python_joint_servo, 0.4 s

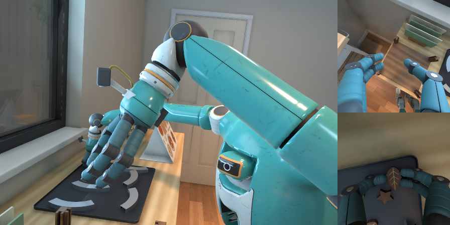R joints 73 73 -72 54 -87 71 -59, 552 -562 5, 9 -9 -99, -55 -84 3, 26, tips 0 -23 130, 12 21 131, -12 20 131. L joints 98 66 -44 96 -105 99 -41, 577 242 345, 54 2 -84, 1 -100 -1, 44, tips 0 31 146, 12 -30 146, -12 -30 146. Torso joints 465. Base. Camera 601 593 496, -35 -92 -17, -94 33 10
right.servo_j([1.280, 1.273, -1.248, 0.942, -1.526, 1.238, -1.032])
right.gripper.move(0.026)
right.move_thumb(0.000, -0.023, 0.130)
right.move_index(0.012, 0.021, 0.131)
right.move_middle(-0.012, 0.020, 0.131)
left.servo_j([1.702, 1.151, -0.769, 1.680, -1.825, 1.735, -0.722])
left.gripper.move(0.044)
left.move_thumb(0.000, 0.031, 0.146)
left.move_index(0.012, -0.030, 0.146)
left.move_middle(-0.012, -0.030, 0.146)
torso.move(0.465)
base.move(0.000, 0.000, 0.000)

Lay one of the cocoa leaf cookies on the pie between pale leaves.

right.servo_j([1.296, 1.293, -1.245, 0.964, -1.526, 1.258, -1.026])
right.gripper.move(0.012)
right.move_thumb(0.000, -0.021, 0.128)
right.move_index(0.012, 0.018, 0.129)
right.move_middle(-0.012, 0.018, 0.130)
left.servo_j([1.703, 1.153, -0.768, 1.681, -1.824, 1.736, -0.721])
left.move_index(0.012, -0.030, 0.147)
left.move_middle(-0.012, -0.030, 0.147)
